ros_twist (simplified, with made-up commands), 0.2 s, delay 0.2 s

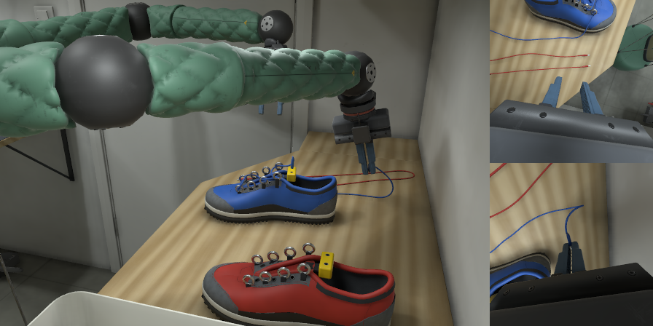R 991 262 103, 24 4 -97, 96 -12 24, 4. L 761 445 174, -2 -37 -93, -100 5 0, 36. Base. Camera 863 -609 467, -15 91 -38, 99 15 -1

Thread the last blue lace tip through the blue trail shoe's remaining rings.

right_twist: {linear: {x: -0.180, y: 0.098, z: 0.077}, angular: {x: 0.07, y: -0.33, z: 0.03}}
right_gripper: {position: 0.000}
left_twist: {linear: {x: -0.003, y: -0.005, z: 0.004}, angular: {x: -0.01, y: 0.04, z: 0.00}}
left_gripper: {position: 0.036}
cmd_vel: {linear: {x: 0.000, y: 0.000}, angular: {z: 0.00}}
